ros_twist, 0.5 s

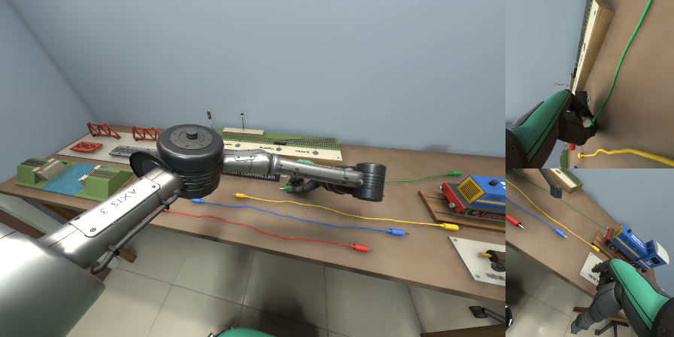R 338 -376 47, -10 0 -100, 100 0 -10, 72, tips 15 -12 123, 15 106 124, 6 43 75, -10 40 67, -21 39 60. L 538 17 12, -9 64 -76, -95 -28 -11, 1, tips 11 -36 124, 16 -59 126, 6 -44 69, -10 -40 61, -21 -40 55. Base. Head 15 31. Camera 182 23 417, 70 22 -68, 25 -97 -6

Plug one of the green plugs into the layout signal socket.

right_twist: {linear: {x: 0.030, y: 0.023, z: 0.020}, angular: {x: -0.03, y: -0.01, z: 0.02}}
right_gripper: {position: 0.051}
right_thumb: {thumb_x: 0.001, thumb_y: 0.030, thumb_z: 0.002}
right_index: {index_x: 0.000, index_y: -0.030, index_z: 0.002}
right_middle: {middle_x: 0.000, middle_y: 0.000, middle_z: 0.000}
right_ring: {ring_x: 0.000, ring_y: 0.000, ring_z: 0.000}
right_little: {little_x: 0.000, little_y: 0.000, little_z: 0.000}
left_twist: {linear: {x: 0.000, y: 0.027, z: 0.081}, angular: {x: -0.01, y: -0.01, z: 0.00}}
left_gripper: {position: 0.000}
left_thumb: {thumb_x: -0.001, thumb_y: 0.004, thumb_z: 0.001}
left_index: {index_x: -0.001, index_y: -0.003, index_z: 0.002}
left_middle: {middle_x: 0.000, middle_y: -0.001, middle_z: -0.009}
left_ring: {ring_x: 0.000, ring_y: -0.002, ring_z: -0.006}
left_little: {little_x: -0.002, little_y: -0.003, little_z: -0.008}
cmd_vel: {linear: {x: 0.000, y: 0.000}, angular: {z: 0.000}}
head: {pan: 0.00, tilt: 0.00}
